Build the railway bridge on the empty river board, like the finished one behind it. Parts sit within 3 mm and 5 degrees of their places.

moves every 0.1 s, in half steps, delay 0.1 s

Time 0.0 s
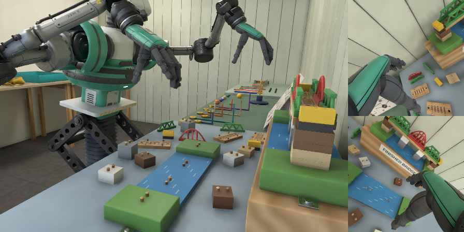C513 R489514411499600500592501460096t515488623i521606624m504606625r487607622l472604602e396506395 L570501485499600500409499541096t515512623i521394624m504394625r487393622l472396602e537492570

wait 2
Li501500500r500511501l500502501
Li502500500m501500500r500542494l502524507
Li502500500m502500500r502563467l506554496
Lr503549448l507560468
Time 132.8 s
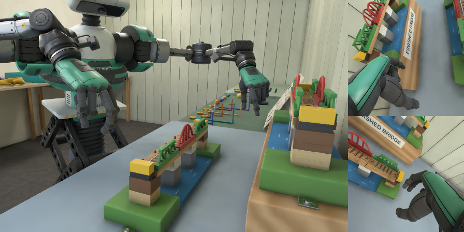C513 R459536379500600500586500449050t515514625i524580625m506579625r490540566l478539560e352495392 L565536457510600501488500599059t515503624i515403625m506457574r490460566l479461560e533495559

R442558471500508500500 L569462558501526496500
R454546478500506500500 L575508564501528496500
R469532484500504500500 L575542564500528494500
R484516490 L570566560500526494500
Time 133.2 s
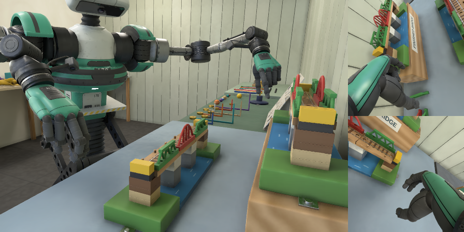C513 R447548373500600500583500444050t515514625i524580625m506579625r490540566l478539560e342495398 L579528468513599499507500600059t515503624i515403625m506457574r490460566l479461560e533494561

L565576554500524494500
L557582550500522494500e505514486
L556584549500522494500
L555584547500522494500
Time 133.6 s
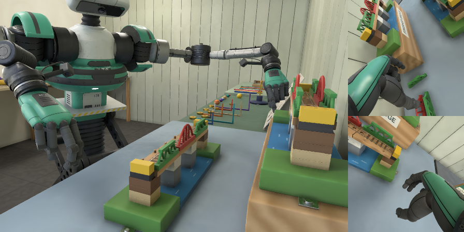C513 R445550372500600500583500444050t515514625i524580625m506579625r490540566l478539560e340494399 L593543480516599496524501597059t515503624i515403625m506457574r490460566l479461560e533498560

L549584544501520496500
L540566536500516497500
L529546525500512497500
L514524514
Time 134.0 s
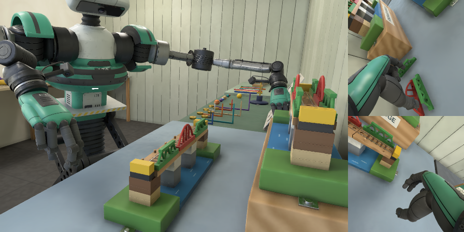C513 R445550372500600500583500444050t515514625i524580625m506579625r490540566l478539560e340494399 L603560489517598492538501593059t515503624i515403625m506457574r490460566l479461560e535503551

hold
R499498501
hold
hold
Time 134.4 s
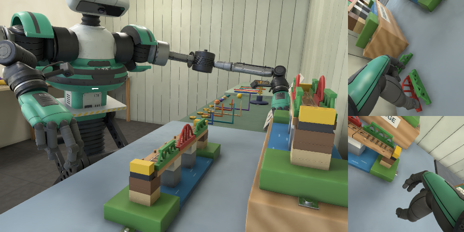C513 R445550372500600500583500444050t515514625i524580625m506579625r490540566l478539560e340494399 L605563490518598492540500592059t515503624i515403625m506457574r490460566l479461560e535505548

hold
R500500500
L501498501
R501500501
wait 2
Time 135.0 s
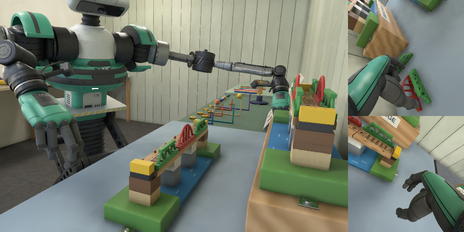C513 R445550372500600500583500444050t515514625i524580625m506579625r490540566l478539560e340494399 L606563491518598492540500592059t515503624i515403625m506457574r490460566l479461560e535504548

hold
L501514499499502501500t500497500i500503500
L501528499t500495501i500506501r500500499l500500499
L500530497t500498500i500502500r500500499
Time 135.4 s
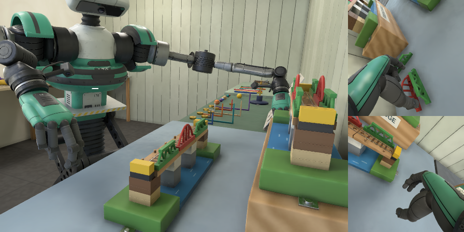C513 R445550372500600500583500444050t515514625i524580625m506579625r490540566l478539560e340494399 L606565490518598491541501591056t515502624i515405625m506457574r490460566l479461560e535505547

L500524500t500499500i500502500
L499514501t500495500i500505500m500500499r500500499
Lt500497500i500503500m500500501r500500501l501500501
L500500500t500497500i500504500m500500501
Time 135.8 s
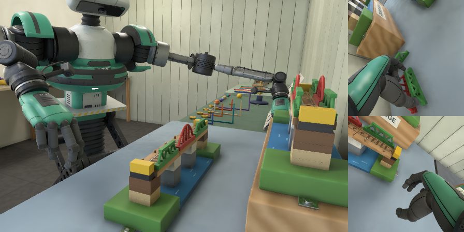C513 R445550372500600500583500444050t515514625i524580625m506579625r490540566l478539560e340495399 L606569490518598491541501591051t515499625i515409626m506457574r490460565l478461559e535507545

Lt500497500i500503500
Li500504500
L500500500t500499500i500502500m500500499
Lt500494500i500507500m500500498r500500498l500500498
Lt500488500i501511500m500500497r500500497l500500497
Lt500487500i501512500m500500497r500500497
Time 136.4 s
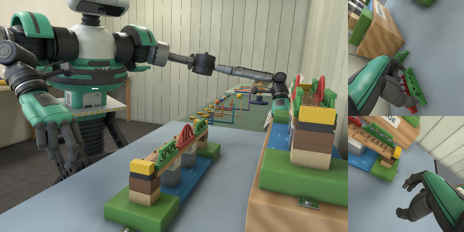C513 R445550372500600500583500444050t515514625i524580625m506579625r490540566l478539560e340495399 L606569490518598491541501591046t515496625i515413625m506457573r490460565l479461559e535507544

L500496500t501486500i501514500m500500497r500500497l501500497
L497480500m500500497r500500497
L493462496m500500497r500500497l501499498
L476448488m500500497r500500497l500500498
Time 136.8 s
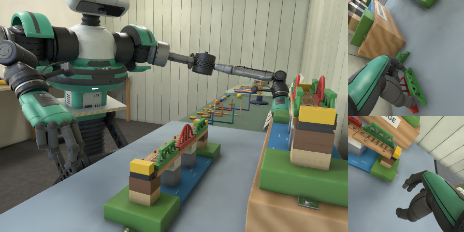C513 R445550372500600500583500444050t515514625i524580625m506579625r490540566l478539560e340495399 L605567490518598491541501591045t515495625i515413626m506456569r490460561l479461555e535507545

L453442477e493470560
L434440467m500500497r500499497l500500498
L423442462
L419442458497500500500m500500497l500499498
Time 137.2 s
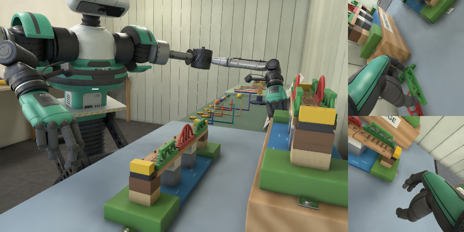C513 R445550372500600500583500444050t515514625i524580625m506579625r490540566l478539560e340495399 L595555485518598492541500591045t515495625i515413626m506456566r491460558l479461553e534501556

L416446458
L414452456m500499498r499499499l500499499
L413454455
L412458453
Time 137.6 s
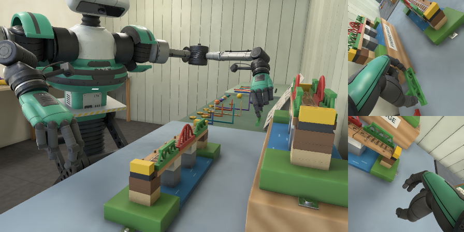C513 R445550372500600500583500444050t515514625i524580625m506579625r490540566l478539560e340495399 L577544476518598491541501591046t515495625i515413626m506456563r490459557l478459551e531498565

L410462452m500499500r500498499l500499499
L409466453
L409468453e503488494
L407468452
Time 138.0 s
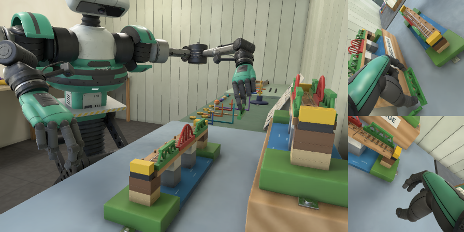C513 R445550372500600500583500444050t515514625i524580625m506579625r490540566l478539560e340495399 L557537466518598492541500591046t515495625i515413626m506455563r490457556l478458551e530496567

L406468451
L406476453
L406480453
L404490452500500500500
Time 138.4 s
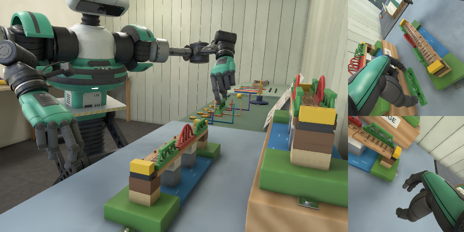C513 R445550372500600500583500444050t515514625i524580625m506579625r490540566l478539560e340494399 L537531456518598492541500591046t515495625i515413626m506455563r490457556l478458550e532495563

L406500451
L410520455e515504450
L417538459e512506453
L440542470
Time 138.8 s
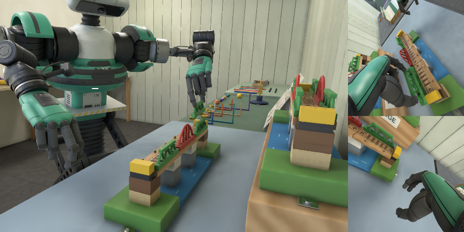C513 R445550372500600500583500444050t515514625i524580625m506579625r490540566l478539560e340494399 L518533446518598492541500591046t515495625i515413626m506455563r490457556l478458550e535496553

L461534479
L481520493
L493506499
hold
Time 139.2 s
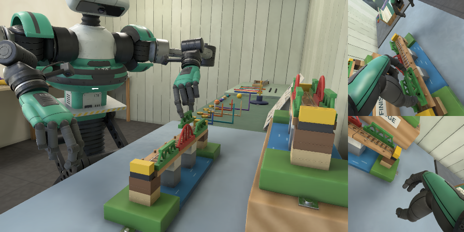C513 R445550372500600500583500444050t515514625i524580625m506579625r490540566l478539560e340494399 L511539442518598492541500591046t515495625i515413626m506455563r490457556l478458550e536498547

hold
L501508504500502500500
L504516507
L503516506497502500500
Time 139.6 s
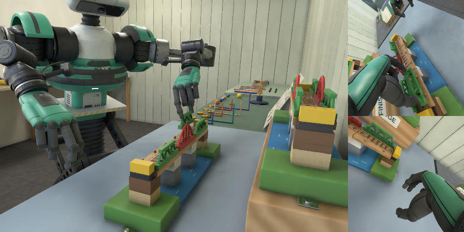C513 R445550372500600500583500444050t515514625i524580625m506579625r490540566l478539560e340494399 L511540443518598492541500591046t515495625i515413626m506455563r490457556l478458550e536498547

L500510503
L499508501500500500500
L500510500
L500510500
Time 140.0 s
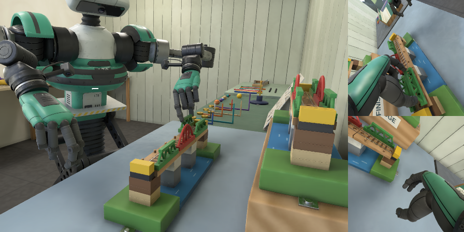C513 R445550372500600500583500444050t515514625i524580625m506579625r490540566l478539560e340494399 L511543443518598491542501591046t515495625i515413626m506455563r490457556l478458550e536499549

L500510500
hold
hold
hold
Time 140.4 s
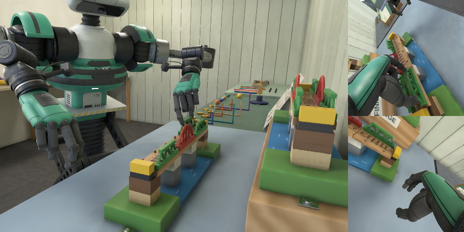C513 R445550372500600500583500444050t515514625i524580625m506579625r490540566l478539560e340494399 L511544443518598491542501591046t515495625i515413626m506455563r490457556l478458550e536500549

Lt500493500i500507500
Lt500499500i500500501
Lt500501500i500499500
L501498501t500502500i500499500
Lt500502500i500498500
Lt500503500i500498500
Lt500506500i500493500m500501504r500502504l500501503
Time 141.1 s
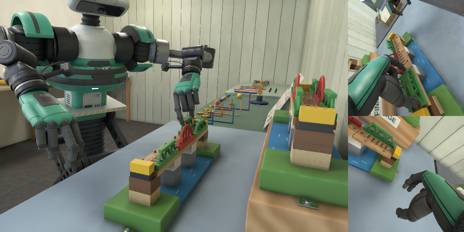C513 R445550372500600500583500444050t515514625i524580625m506579625r490540566l478539560e340494399 L511544443518598491542501591050t515498625i515410626m506455563r490457556l478458550e536500549

L499496501m500502507r500501503
L499478501m500502507r500502507l501502506
L500460500i500499500m500500506r500500504l501501503
L500458500m500500504r500500504
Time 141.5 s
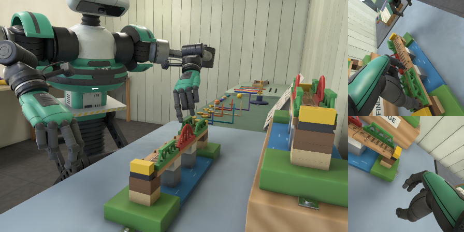C513 R445550372500600500583500444050t515514625i524580625m506579625r490540566l478539560e340495399 L511541443518598491542501591058t515503624i515403626m506457570r490459561l478460555e536499549

L499468499m500500503r500500502l500500502
L499482499m500500502r500500502
hold
Lr500501501l500500502
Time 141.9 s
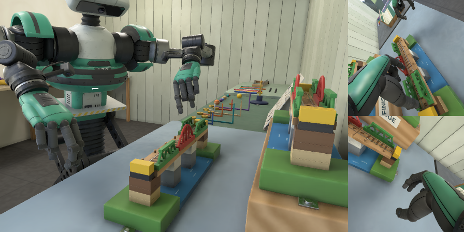C513 R445550372500600500583500444050t515514625i524580625m506579625r490540566l478539560e340494399 L511536443518598491542501591059t515504624i515403626m506457574r490459564l478461558e536497548

Lr500501501
Li500499500
Lt500501500i501498500m500500504l501500500
Lt500504500i504496500m499498521
Lt500506499i507494499m499477542
Lt500507499i507494499m500445544
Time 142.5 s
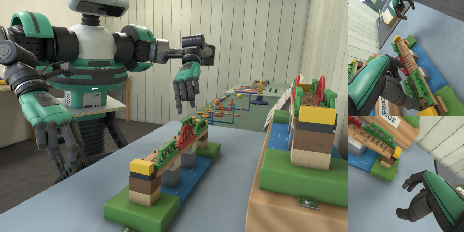C513 R445550372500600500583500444050t515514625i524580625m506579625r490540566l478539560e340494399 L511536443518598491542501591064t515507624i518399626m505457589r490460565l479461559e536497548

Lm501447527r500500501
Lm501465507
Lm501484500
Lm500492499
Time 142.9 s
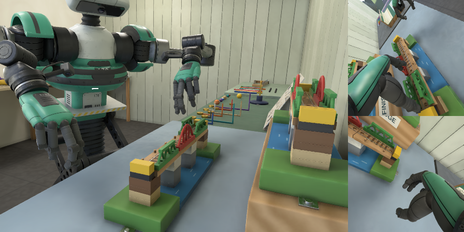C513 R445550372500600500583500444050t515514625i524580625m506579625r490540566l478539560e340494399 L511536443518598491542501591096t515512623i523396625m506400626r490460566l479461559e536497548

hold
hold
hold
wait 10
L524498512501490501500t500494501i500501500m500502500
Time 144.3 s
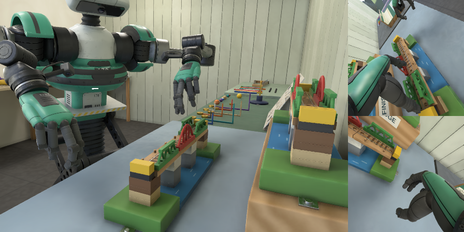C513 R445550372500600500583500444050t515514625i524580625m506579625r490540566l478539560e340494399 L511536443518598491542501591096t515512623i523396625m506394625r490460566l479461559e536497548

L551498525500480503500t500488501i500507500m500507500
L574496536501472504500t500484501i501511500m500512500
L586496544501466504500t500486500m500512500
L591496547501462504500t500487500i500509499m500512500
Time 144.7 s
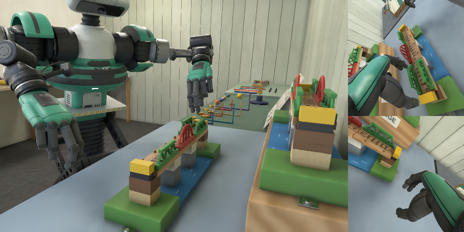C513 R445550372500600500583500444050t515514625i524580625m506579625r490540566l478539560e340494399 L523535449517598495527500596078t515498624i524407626m506403625r490460566l479461559e535497554

L593496545501462504500t500486500i500512500m500512500
L594496544501462504500t500486500i500513500m500512500
L594496547500462506500t500489500i500513500m500512500
L594496547499462504500t500491500i500512500m500512500
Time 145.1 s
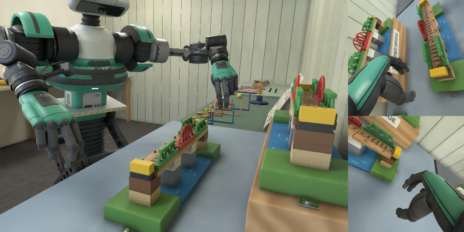C513 R445550372500600500583500444050t515514625i524580625m506579625r490540566l478539560e340494399 L542535458514599500499500600047t515481624i524421625m506419625r490460566l479461559e531495564

L594496547499462504500t500497500i500510500m500512500
L594498547500462503500t500499500i500505500m500505500
L591500547500462503500t500498500i500503500m500504500
L591508547499462504500t500497500r500500499
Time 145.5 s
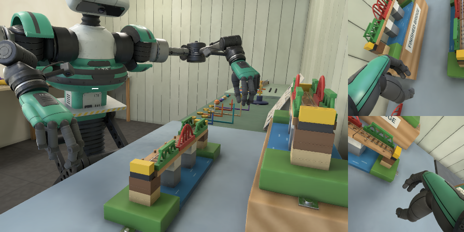C513 R445550372500600500583500444050t515514625i524580625m506579625r490540566l478539560e340494399 L562534469510599503471500596030t515476624i524432625m506430625r490460566l479461559e528494570

L594516547499462504500t500499500r499500500
L594526547499462504500t500498500i500502500m500501500r500500499
L591534547497462503500t500499500i499500500r500500501e503498497
L590544545497464503500i500499500r501500500
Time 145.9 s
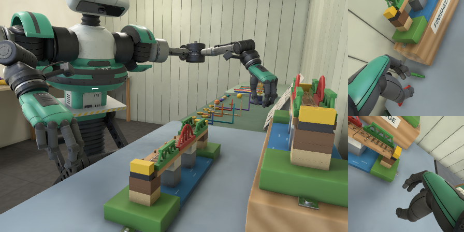C513 R445550372500600500583500444050t515514625i524580625m506579625r490540566l478539560e340494399 L582538478505600504446500584026t515474624i524434625m506433625r490460566l479461559e528495571

L590546545499464501500i500499500
L586552544499464501500
L587550542496464501500r499500500
L587550542496466501500
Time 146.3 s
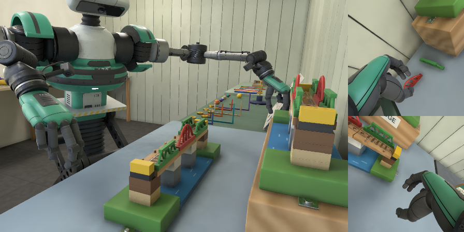C513 R445550372500600500583500444050t515514625i524580625m506579625r490540566l478539560e340495399 L601549488502600503425500566026t515473624i524433625m506433625r491460566l479461559e529496569

L583548541497466500500
L566540533497472500500
L547526523499480499500
L523514511
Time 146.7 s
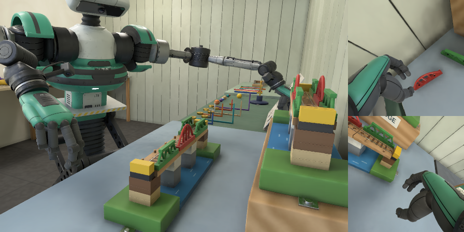C513 R445550372500600500583500444050t515514625i524580625m506579625r490540566l478539560e340495399 L617558496500600500412500548026t515473624i524433625m506433625r490460566l479461559e532499562

L507504504
L500500500500500500500
L499498499
hold
hold
